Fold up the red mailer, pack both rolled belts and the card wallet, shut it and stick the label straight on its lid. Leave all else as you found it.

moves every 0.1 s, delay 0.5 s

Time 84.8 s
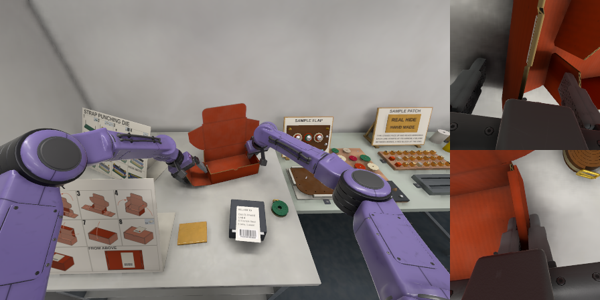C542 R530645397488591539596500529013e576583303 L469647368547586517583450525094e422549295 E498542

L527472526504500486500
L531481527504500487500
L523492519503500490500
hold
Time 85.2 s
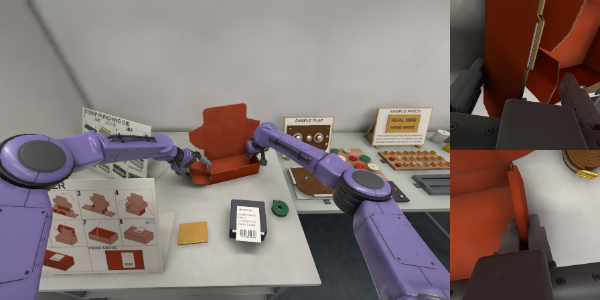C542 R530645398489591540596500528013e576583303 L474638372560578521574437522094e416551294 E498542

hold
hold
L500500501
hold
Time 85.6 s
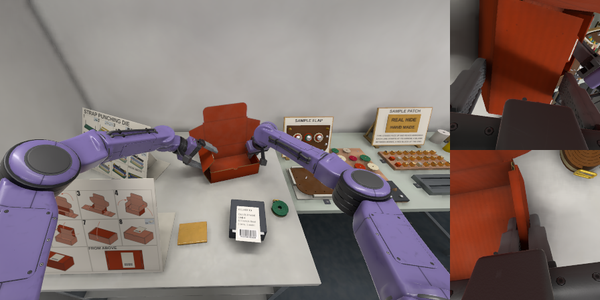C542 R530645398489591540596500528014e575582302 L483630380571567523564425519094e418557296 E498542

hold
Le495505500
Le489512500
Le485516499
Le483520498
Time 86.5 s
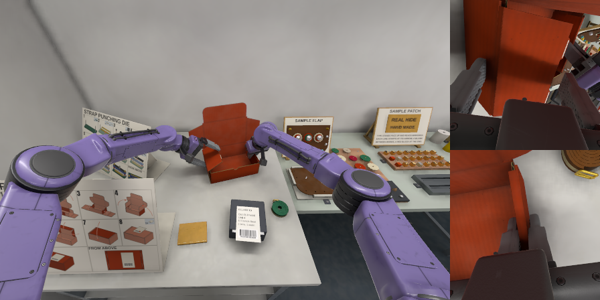C542 R530645398488591540596500528014e576582303 L484630381571566524563425519094e415561296 E498542

L495511500499501501500e494521499
L491520499498502501500
L492519499
L496513499499501501500
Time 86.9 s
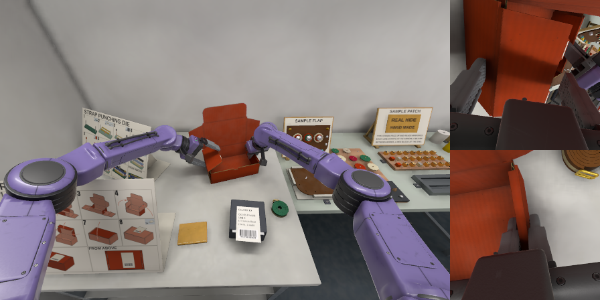C542 R530645397488591540596500529014e576582303 L484630380571566524563425519094e410569295 E498542

L500511500498500505500
L502511502496500509500
L508507504495500513500
L512506504495499516500
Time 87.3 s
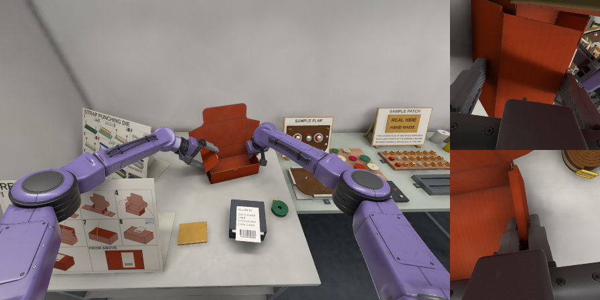C542 R530645398488591540596500528013e575583303 L481633381571567522564426519094e408575296 E498542

L513507503498498518500
L511509502501496519500
L507511502503495519500
L506512502505495520500
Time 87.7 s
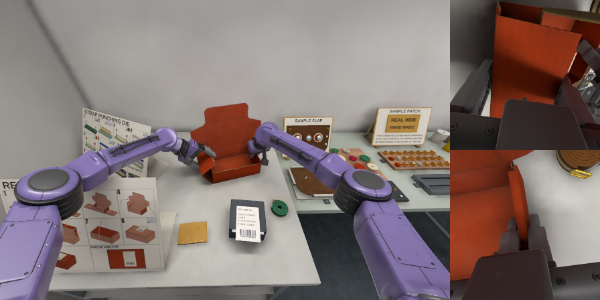C542 R532645398489591539596499528013e577583303 L480637380561577519574436521075e413572297 E498542

L503513503507495521500
L502513504509495521500
L500513505510496521500e532490499
L498513505511496520500e532492498
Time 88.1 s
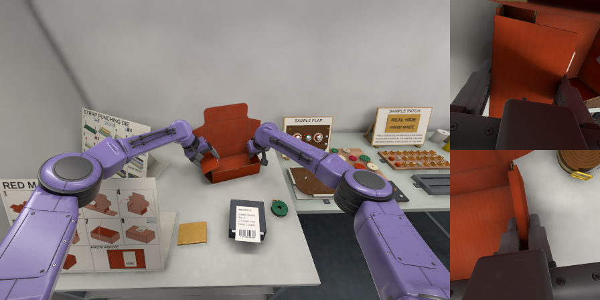C542 R531645398489591540596500529013e576583302 L482639381536592519588460526075e425565299 E498542

L494513506513495518500e529491497
L490514506515495515500e525488495
L487514506515495511500e518489495
L481514505512496510500
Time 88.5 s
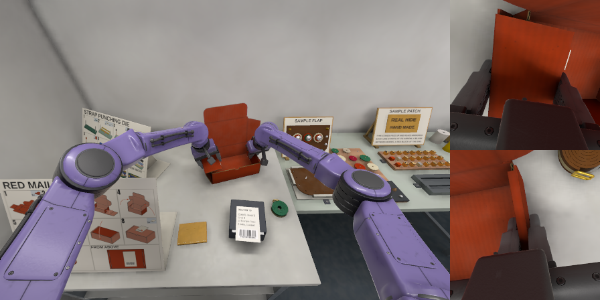C542 R531645398489591540596500528013e575583303 L482641382512596527595481526075e436559299 E498542

L480514504508496509500
R498502501 L481514503
hold
hold
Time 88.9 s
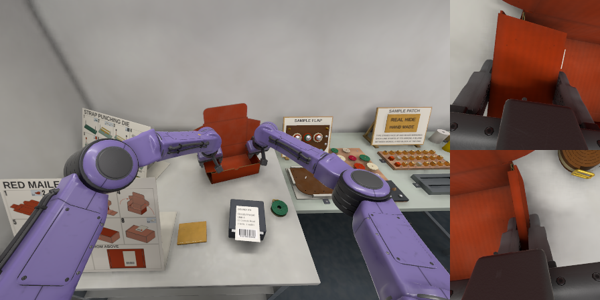C542 R530645398488591540596500528014e574583303 L481642384495590543596493526073e443554298 E498542

hold
L488503502501496499500
L492492502502497491500
L493486501502497484500
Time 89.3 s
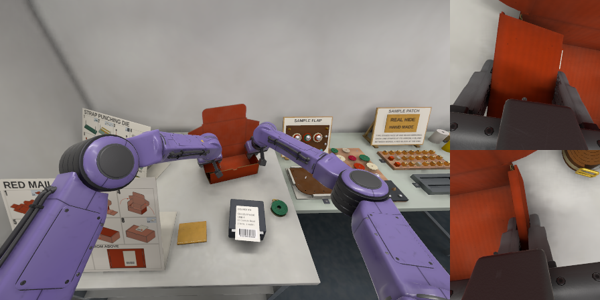C542 R529645398488591539596500528013e574583304 L480642384493587549597493525072e444551297 E498542

L496482501501498480500
L499487500500499479500
R503502499 L502493501499500480500
L504497502499500485500
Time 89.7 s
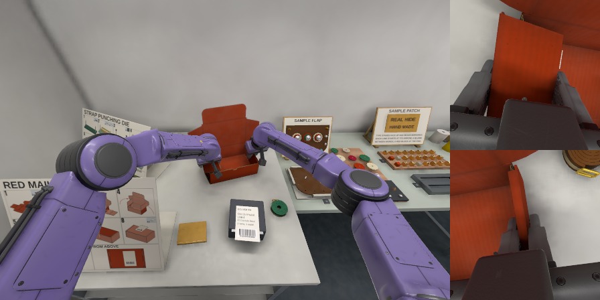C542 R529645398488591539596501528013e575583303 L479642383497586550596489525072e443549296 E498542

L505499502499499490500
Le491507502
hold
hold
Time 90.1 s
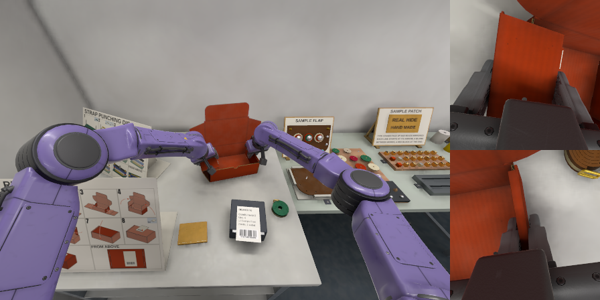C542 R530644397488592538596502527014e575583303 L480637383520583552590463524072e432546295 E498542

R498503501 L500499501
hold
hold
R498503500
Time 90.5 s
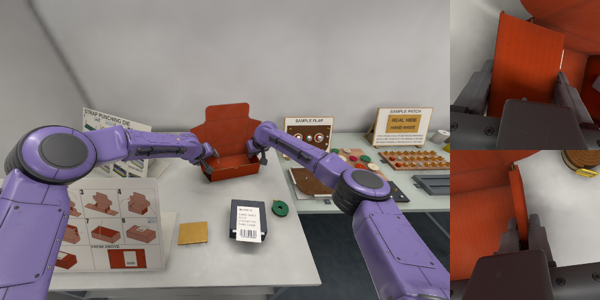C542 R531644397488592538596501528014e575582303 L480637383524582553588459524072e428548295 E498542

L501499501498499498516
L501500500496500496500
L502499499494501493500
L504498499493503491500
